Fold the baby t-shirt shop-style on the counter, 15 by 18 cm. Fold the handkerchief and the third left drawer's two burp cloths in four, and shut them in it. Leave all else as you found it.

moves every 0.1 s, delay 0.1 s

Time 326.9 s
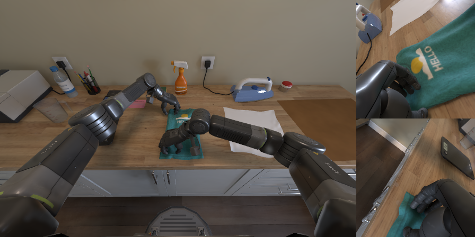C548 R490636322500600500400500504033t515522625i521570625m504571625r487571621l472573609e587592298 L487636383500600499400500491034t515477624i521429625m504429625r487428622l472427609e436576313 E500548

R503508499 L501509499
R501505499 L500505498
R500505499 L499504498
R500504499 L499503499
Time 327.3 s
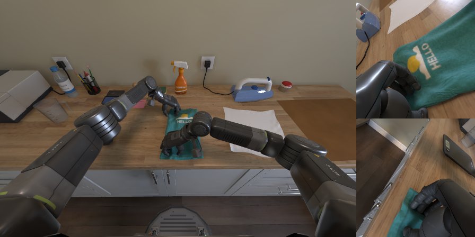C548 R491638323500600500400500504033t515523625i521570625m504570625r487571621l472573609e588592298 L487638384501600500400501491033t515477624i521430625m504430625r487428622l472427609e438577314 E500548

R500503499m500501500
Lm501499501
Ri500501500
R500502499t500500499m501501500 Li500499501
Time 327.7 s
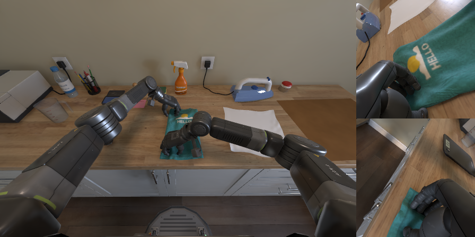C548 R491638323500600500400500504033t515523624i521571625m504571625r487571621l472573609e588592298 L487638384501600500400501491032t515477624i521430625m505430625r487428622l472427609e438577314 E500548

Lm500498501
hold
Li500498501
Rt500503500i500499500m499500500r500496500l500495500 Lm500498501
Rt500509499i500495499m499498500r500495500
Rt501516497i500492498m500496499 Lt500496500i500506500m500504500r500505500l500505500
R500502499t502519495i500490498m500495499r500497500l500498500 L499503498
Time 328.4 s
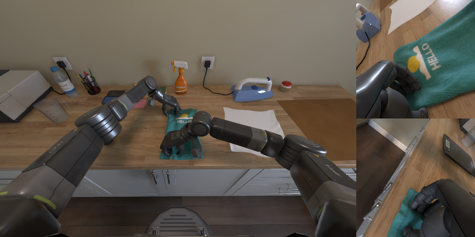C548 R491639323500600500400500504027t515527623i521568625m504570625r487567621l472569609e588592298 L487638384501600500400501491032t515477624i521430626m504430625r487428622l472427609e438577314 E500548

R500502499t501515496i500492498m500495499r500497500l500497500 Lt500496500i500507499m500505500r500505500l500505500
Ri500494499m500496500r500497500l500496500 L498503498t500496500i500507499m500504500r500505500l500506500
R500502498t500505499i500495499m500496500r500496500l500496500 Lm500504500r500505500l500506500
Rt501505499i499494499m500497500l500496500 Lt500496500i500504500m500504500r500505500l501506500
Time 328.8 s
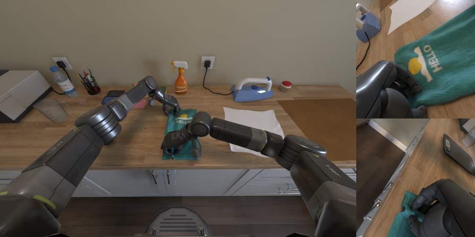C548 R491639323500600500400500504004t516543620i521560623m504563623r487564621l472565609e588593297 L488638383501600499400501491020t515472624i521438625m504436625r487435622l472434610e438577313 E500548

R500502499t501506498i499494499m500497500r500496500l500497500 Lt500496500i500504500m500504500r500505500l501506500
R500502499i500494499m500497500l500497500 Lt500496500i500504500m500504500r500505500l500506500
R500503499t501507498i500493499m500497500r500497500 Lt499496500i500505500m500504500r500505500l500506500
Ri500493498m500497499l500498500 Lt499496500i500504500m500504500r500505500l500506500
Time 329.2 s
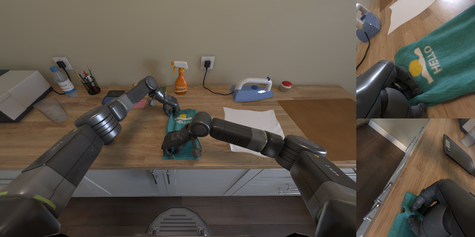C548 R491639323499600500400499504002t516543620i521559624m504560624r487560622l472561609e588593297 L488638384501600500400501491011t516468624i521442625m504441625r487442622l472442610e438577314 E500548

Rt501509497i500492498m500497500r500498500l500498500 Lt500496500i500505500m500504501r500506500l500506500
Rm500496500r500498500l500498500 Lt500495500i500505500m500504501r500506500l500506500
R500502499r500498500 Lt500495500i500505500m500504500r500506500
Rt501510496i499491497m500496499r500498500l500498500 Lt500494500i500506499m500505500r500505500
